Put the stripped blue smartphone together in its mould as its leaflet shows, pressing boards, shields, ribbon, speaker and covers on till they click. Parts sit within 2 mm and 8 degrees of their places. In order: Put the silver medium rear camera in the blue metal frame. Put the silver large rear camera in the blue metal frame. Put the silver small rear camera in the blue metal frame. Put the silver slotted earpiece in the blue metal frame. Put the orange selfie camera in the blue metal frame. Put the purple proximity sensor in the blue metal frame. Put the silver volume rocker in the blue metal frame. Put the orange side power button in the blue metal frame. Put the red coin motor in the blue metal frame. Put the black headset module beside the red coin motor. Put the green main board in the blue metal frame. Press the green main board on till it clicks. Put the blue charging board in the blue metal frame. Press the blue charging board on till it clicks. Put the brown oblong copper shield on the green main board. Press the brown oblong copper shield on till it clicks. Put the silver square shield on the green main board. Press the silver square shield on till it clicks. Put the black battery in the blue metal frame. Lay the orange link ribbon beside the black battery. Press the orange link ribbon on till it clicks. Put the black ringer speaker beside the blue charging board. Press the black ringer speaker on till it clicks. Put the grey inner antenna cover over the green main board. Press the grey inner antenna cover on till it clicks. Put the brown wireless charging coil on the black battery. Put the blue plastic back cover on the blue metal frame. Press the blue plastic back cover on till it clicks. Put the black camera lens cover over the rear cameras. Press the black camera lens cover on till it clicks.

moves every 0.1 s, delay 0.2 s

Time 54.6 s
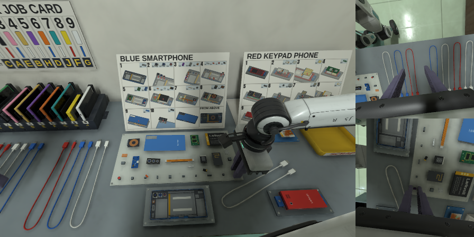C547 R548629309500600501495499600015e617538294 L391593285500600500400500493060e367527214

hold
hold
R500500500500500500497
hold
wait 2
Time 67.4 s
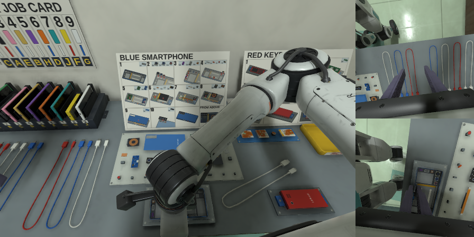C547 R498626277500600500495500600012e557543319 L391592285500600500400500493060e367526214

R490494515500486500504
R484496523500482500500
R480498527500481500500
R479499529500482500500
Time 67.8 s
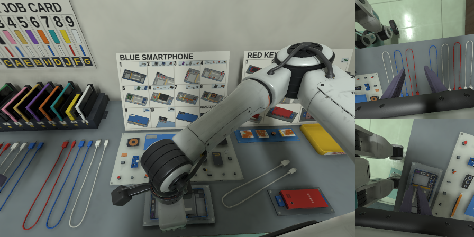C547 R494624283500600500477500597016e557540320 L391592285500600500400500493060e367526214

R479499529500482500500
R479500530500482500500
R479501530501482501500
R480502528501482501500
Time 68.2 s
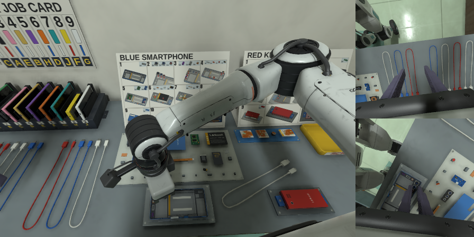C547 R484624296501600500452500587016e553539319 L391592285500600500400500493060e367526214

R481502527500482500500
R484504522500481500500e487500498
R489505516501483501500
R495507508501489501500
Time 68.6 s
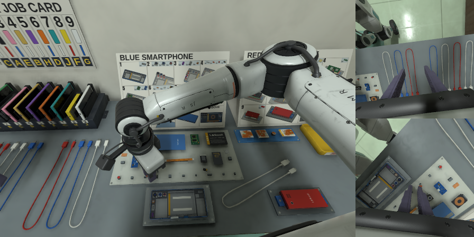C547 R476626307501600500429501571016e548541319 L391593285500600500400500493060e367527214

R499507502
hold
R500501500
hold
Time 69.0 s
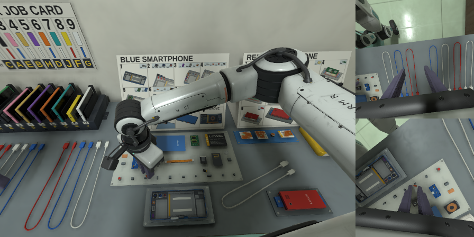C547 R475629309500600500423500564016e547543318 L391594285500600500400500493060e367527214

hold
R500502500
R500504500
R500504500
R500504500
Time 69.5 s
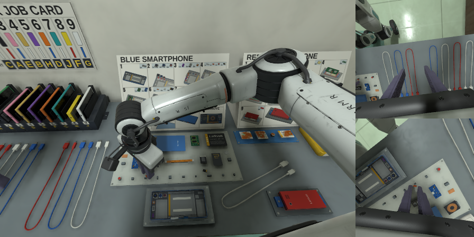C547 R475630309500600501423499564016e547543318 L391594285500600500400500493060e366527214

R500504500
R500504500
hold
hold
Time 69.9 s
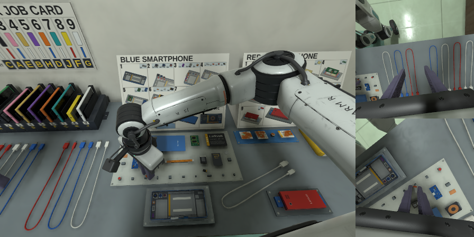C547 R475632309500600501423499564016e547544318 L391594285500600500400500493060e366527214

R499500500500500500494
hold
hold
hold
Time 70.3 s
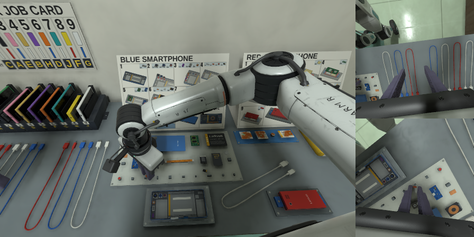C547 R474632309500600501423499564016e546544318 L391594285500600500400500493060e366527214

R500500499500500500497
hold
R500500500500500500497
R500500500500500500497
